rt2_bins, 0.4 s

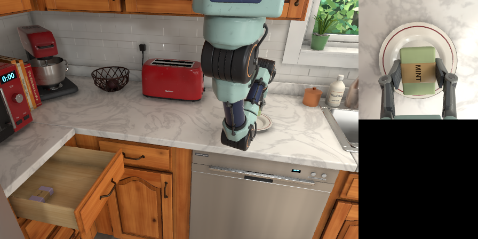R -118 -480 258, 3 -35 -93, -99 -14 2, 54. Camera -15 637 800, 19 -85 -50, -98 -22 1

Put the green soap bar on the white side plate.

0 128 127 121 130 127 128 137
